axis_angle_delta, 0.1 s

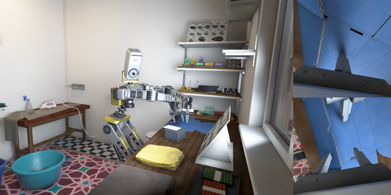R 486 88 51, 27 27 -92, 96 -9 25, 70. L 538 206 17, 4 -27 -96, 99 13 1, 0. Base. Camera 834 -1524 507, -38 91 -16, 92 39 3

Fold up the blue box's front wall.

right position: 0.7 -0.2 -2.0; rotation: -0.51 -0.82 -0.25 2.0; gripper: 7.0
left position: -0.3 0.1 -0.9; rotation: 0.19 0.98 -0.07 1.4; gripper: 0.1
base: 0.0 0.0 0.0
